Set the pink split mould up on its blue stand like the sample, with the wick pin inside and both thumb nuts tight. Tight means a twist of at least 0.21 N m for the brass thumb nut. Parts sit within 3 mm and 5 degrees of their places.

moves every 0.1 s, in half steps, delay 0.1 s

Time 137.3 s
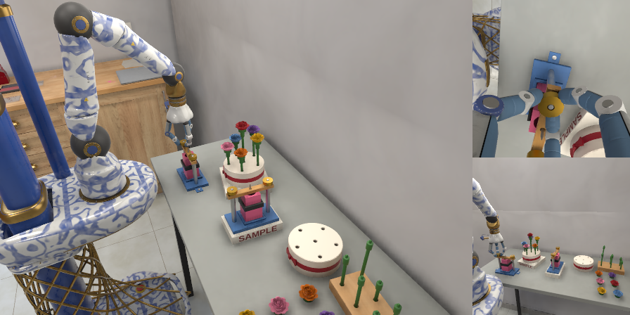C532 R445652524499600500600501500022t500480645i517509645m484511646e396539483

R499496497501622498500
R499496497501622498500
R499496497500620500500
R499496497500620500500
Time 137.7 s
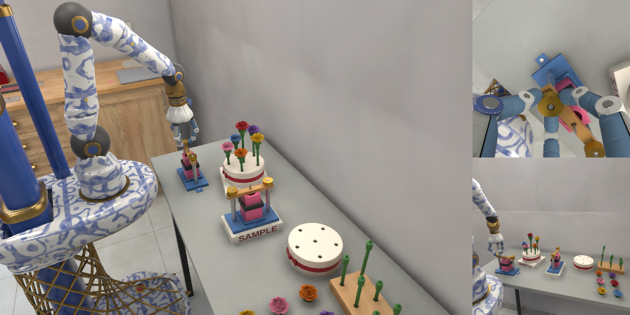C532 R445652524500600500555500417023t500480646i515511645m482508646e395539483

R498496499500620500500t500522488i478485485m525482481
R497496498500622500500
R498496499500616500500
R498496499500594500500i480484486m526484481
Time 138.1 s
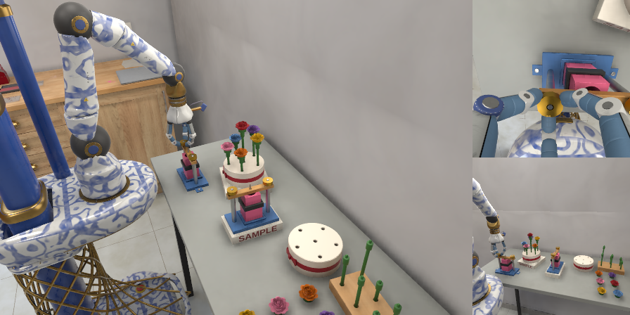C532 R445652523499600500471500404023t500480646i514511645m482507646e395539483

R498496499500566500500
R500496500500536500500
Rt500517492i486488492m520487488
R500496500t500516492i488488492m518488488
